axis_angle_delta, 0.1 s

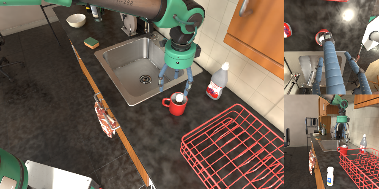R 728 530 200, 1 1 -100, 0 -100 -1, 96. Camera 731 43 736, -18 60 -78, 97 25 -3

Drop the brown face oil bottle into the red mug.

position: -2.4 -1.8 1.6; rotation: -0.45 0.89 0.00 0.7; gripper: 10.9
